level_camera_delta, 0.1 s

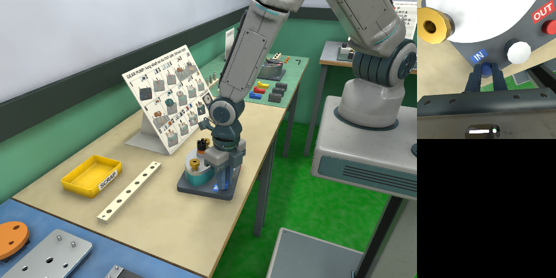R 43 507 600, 0 100 0, 71 0 71, 19. Base. Camera 550, 0 52 85, 100 0 0

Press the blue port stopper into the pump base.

R500505500500500500492 B500500500
